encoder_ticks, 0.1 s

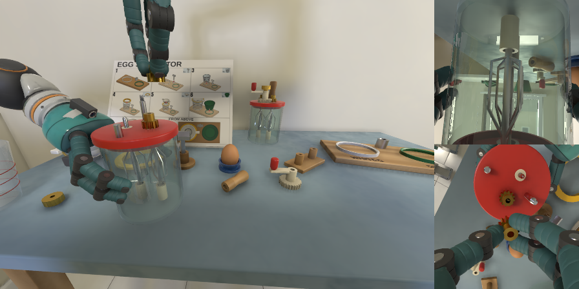R joints 141 40 -96 101 117 -71 58, 420 44 218, 8 5 -100, 89 44 10, 3, tips 0 -10 145, 12 10 146, -12 10 146. L joints 70 67 -61 101 -44 57 7, 423 83 70, -26 -82 -51, 95 -30 0, 98, tips 0 60 146, 12 -55 147, -12 -55 147. Torso joints 426. Base. Head -6 22. Camera 194 -10 197, 92 -10 -38, -11 -99 0
3652,2499,957,3202,3375,1236,2713,3,0,-10,145,12,10,146,-12,10,146,2845,2813,1357,3200,1548,2699,2132,98,0,60,146,12,-55,147,-12,-55,147,426,0,0,2048,1979,2301

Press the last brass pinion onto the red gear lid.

3645,2419,951,3134,3375,1258,2675,0,0,-1,141,12,-1,142,-12,-1,142,2845,2812,1355,3200,1545,2698,2132,83,0,25,145,12,-29,146,-12,-28,146,426,0,0,2048,1979,2301
